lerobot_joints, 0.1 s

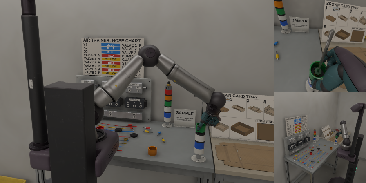R joints 55 50 -29 78 73 69 -75, 373 -475 186, 18 39 -90, 89 -45 -2, 31, tips 15 14 124, 15 75 125, 6 44 69, -10 41 61, -21 40 56. Torso joints 761. Base. Camera -801 -381 641, 95 20 -24, 21 -98 1
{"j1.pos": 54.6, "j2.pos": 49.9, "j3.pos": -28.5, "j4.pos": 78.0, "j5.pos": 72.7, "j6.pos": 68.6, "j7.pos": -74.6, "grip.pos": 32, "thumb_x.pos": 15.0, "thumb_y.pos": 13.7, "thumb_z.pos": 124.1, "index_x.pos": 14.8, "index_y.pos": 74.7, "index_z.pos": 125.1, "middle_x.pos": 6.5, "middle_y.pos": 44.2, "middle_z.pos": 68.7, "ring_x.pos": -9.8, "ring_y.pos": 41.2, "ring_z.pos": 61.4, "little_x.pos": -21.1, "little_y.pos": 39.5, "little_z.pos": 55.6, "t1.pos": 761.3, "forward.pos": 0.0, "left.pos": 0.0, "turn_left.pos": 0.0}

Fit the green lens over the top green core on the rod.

{"j1.pos": 54.7, "j2.pos": 50.6, "j3.pos": -28.4, "j4.pos": 77.6, "j5.pos": 72.6, "j6.pos": 68.5, "j7.pos": -74.4, "grip.pos": 17, "thumb_x.pos": 15.4, "thumb_y.pos": 17.0, "thumb_z.pos": 123.9, "index_x.pos": 15.1, "index_y.pos": 71.5, "index_z.pos": 124.7, "middle_x.pos": 6.5, "middle_y.pos": 44.2, "middle_z.pos": 68.0, "ring_x.pos": -9.9, "ring_y.pos": 41.3, "ring_z.pos": 61.5, "little_x.pos": -20.7, "little_y.pos": 39.5, "little_z.pos": 55.7, "t1.pos": 761.3, "forward.pos": 0.0, "left.pos": -0.1, "turn_left.pos": 0.0}
